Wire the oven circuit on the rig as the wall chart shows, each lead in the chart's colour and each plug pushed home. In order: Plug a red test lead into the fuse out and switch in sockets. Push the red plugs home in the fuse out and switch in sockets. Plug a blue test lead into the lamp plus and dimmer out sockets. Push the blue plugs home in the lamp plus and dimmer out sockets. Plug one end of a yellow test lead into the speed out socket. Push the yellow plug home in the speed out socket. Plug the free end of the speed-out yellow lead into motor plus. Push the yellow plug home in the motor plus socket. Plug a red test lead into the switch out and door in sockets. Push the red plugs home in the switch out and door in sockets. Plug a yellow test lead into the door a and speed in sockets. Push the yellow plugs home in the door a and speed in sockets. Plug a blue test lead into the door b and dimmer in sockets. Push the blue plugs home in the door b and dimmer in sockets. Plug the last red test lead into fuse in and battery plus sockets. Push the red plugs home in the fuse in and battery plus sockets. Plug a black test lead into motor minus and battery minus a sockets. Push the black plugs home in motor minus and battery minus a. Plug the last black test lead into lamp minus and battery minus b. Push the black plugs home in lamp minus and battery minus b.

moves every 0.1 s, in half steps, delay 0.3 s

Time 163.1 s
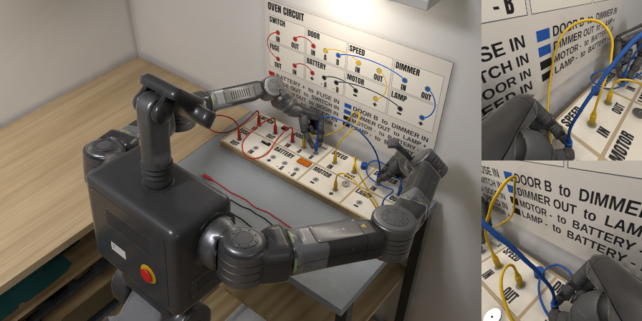C541 R587786552446582519538503593000t515535625i516556626m507544567r490542559l479540554e568736453 L544786591517582445404501472000t515464625i516443627m507456567r490458559l478460554e443741577

R496506498t501515495i502484494m500501498l500501499 L497504497t501485495i502516494m500499498r500499498
R496508498t501516495 L497506497t501484495i503517494m500499498
R497510497i503484494r499500499 L496508498t501483494
hold
Li502518493r499500499
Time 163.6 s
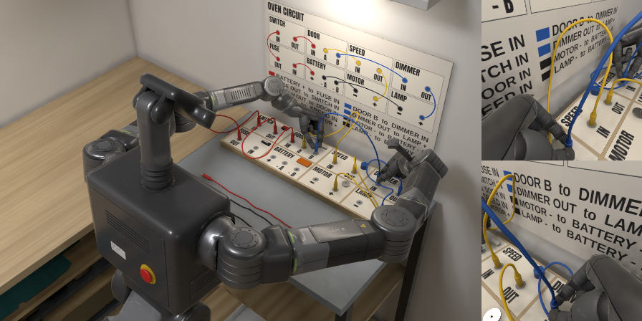C541 R587787552446582519538503593000t515535625i516555626m507545564r490543557l478542552e568736453 L544786591517582445404501472000t515464625i516444626m507455564r490457557l478459552e444741577

hold
L499504499
hold
hold
hold
